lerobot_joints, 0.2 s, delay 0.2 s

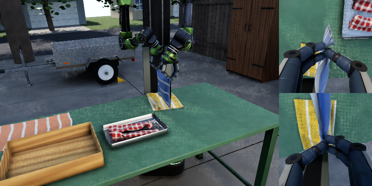R joints -29 -11 124 40 -100 113, 318 -8 276, 0 1 -100, 31 -95 0, 0, tips 0 -4 143, 12 7 145, -12 8 145. L joints -12 11 99 33 -88 126, 537 64 275, 0 1 -100, 32 -95 -1, 0, tips 0 6 142, 12 -8 145, -12 -7 145. Torso joints 837. Base. Camera 1707 -30 673, -92 -7 -39, -6 100 -5
{"right_j1.pos": -29.4, "right_j2.pos": -11.2, "right_j3.pos": 123.7, "right_j4.pos": 39.9, "right_j5.pos": -99.9, "right_j6.pos": 112.5, "right_grip.pos": 0, "right_thumb_x.pos": 0.0, "right_thumb_y.pos": -4.2, "right_thumb_z.pos": 142.7, "right_index_x.pos": 11.5, "right_index_y.pos": 7.2, "right_index_z.pos": 145.2, "right_middle_x.pos": -11.5, "right_middle_y.pos": 7.8, "right_middle_z.pos": 145.3, "left_j1.pos": -12.0, "left_j2.pos": 10.8, "left_j3.pos": 99.2, "left_j4.pos": 33.1, "left_j5.pos": -87.5, "left_j6.pos": 125.9, "left_grip.pos": 0, "left_thumb_x.pos": 0.0, "left_thumb_y.pos": 6.2, "left_thumb_z.pos": 142.4, "left_index_x.pos": 11.5, "left_index_y.pos": -8.3, "left_index_z.pos": 145.0, "left_middle_x.pos": -11.5, "left_middle_y.pos": -7.2, "left_middle_z.pos": 144.8, "t1.pos": 837.5, "forward.pos": 0.0, "left.pos": 0.0, "turn_left.pos": 0.0}

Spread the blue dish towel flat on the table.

{"right_j1.pos": -22.5, "right_j2.pos": -18.5, "right_j3.pos": 129.7, "right_j4.pos": 41.1, "right_j5.pos": -102.4, "right_j6.pos": 107.8, "right_grip.pos": 0, "right_thumb_x.pos": 0.0, "right_thumb_y.pos": 4.6, "right_thumb_z.pos": 138.5, "right_index_x.pos": 11.5, "right_index_y.pos": -0.6, "right_index_z.pos": 141.9, "right_middle_x.pos": -11.5, "right_middle_y.pos": 0.0, "right_middle_z.pos": 142.0, "left_j1.pos": -19.1, "left_j2.pos": 9.8, "left_j3.pos": 100.5, "left_j4.pos": 31.6, "left_j5.pos": -84.6, "left_j6.pos": 130.4, "left_grip.pos": 0, "left_thumb_x.pos": 0.0, "left_thumb_y.pos": -1.5, "left_thumb_z.pos": 139.0, "left_index_x.pos": 11.5, "left_index_y.pos": -0.6, "left_index_z.pos": 141.5, "left_middle_x.pos": -11.5, "left_middle_y.pos": -0.2, "left_middle_z.pos": 141.8, "t1.pos": 837.5, "forward.pos": 0.0, "left.pos": -0.1, "turn_left.pos": 0.0}
